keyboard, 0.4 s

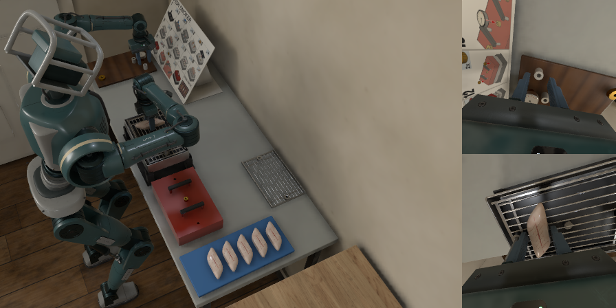R -274 1403 1289, 1 100 0, 45 0 -89, 46. L -352 1460 1726, 0 100 0, -89 0 -46, 36. Base. Camera 2319, 2 78 63, 100 -3 0

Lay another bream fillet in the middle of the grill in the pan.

R> d1 r19 L> r6
